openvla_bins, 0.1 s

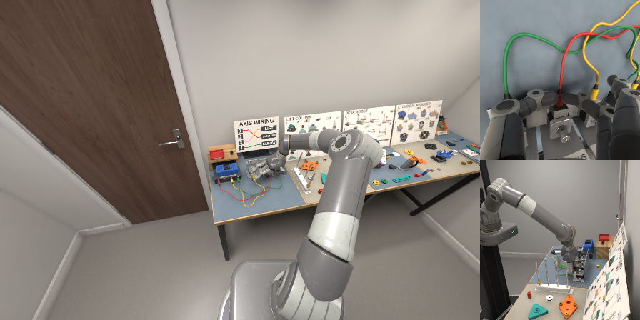R 167 102 1010, -34 70 62, -91 -9 -40, 5, tips 0 -15 157, 30 95 176, 0 13 160, -30 95 176. Camera 1654, 0 -71 -70

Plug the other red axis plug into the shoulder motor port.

128 128 128 128 128 128 0 128 128 128 128 128 128 128 128 128 128 128 128
